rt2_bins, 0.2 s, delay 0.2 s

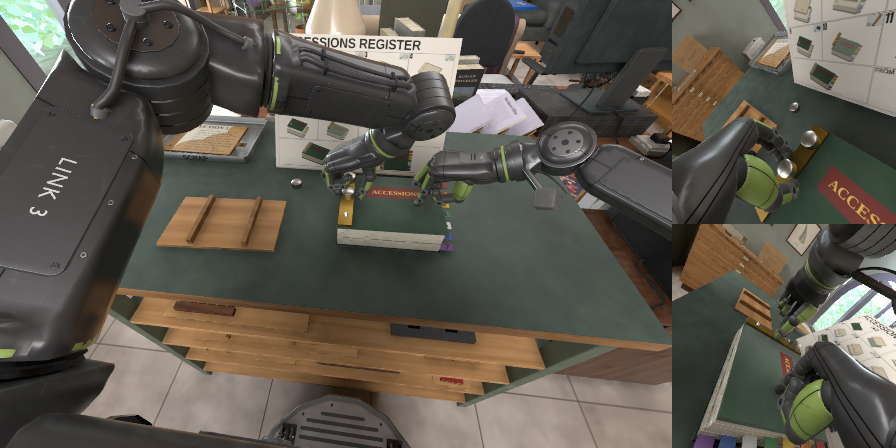R 496 -115 68, 7 35 -93, 20 91 36, 0, tips 21 44 80, 16 53 126, 6 44 75, -10 40 66, -20 34 61. L 498 29 82, 0 0 -100, -35 -94 0, 28, tips 15 -25 124, 24 -68 126, 6 -68 125, -10 -41 66, -21 -39 59. Base. Head 7 49. Camera 99 8 436, 65 8 -75, 12 -99 0

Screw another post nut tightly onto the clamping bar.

0 128 128 128 128 128 128 255 128 128 128 128 128 128 128 128 128 128 128 128 128 128 128 128 128 128 128 128 128 186 128 126 128 128 130 128 128 130 128 128 128 128 128 128 128 128 128 128 128 128
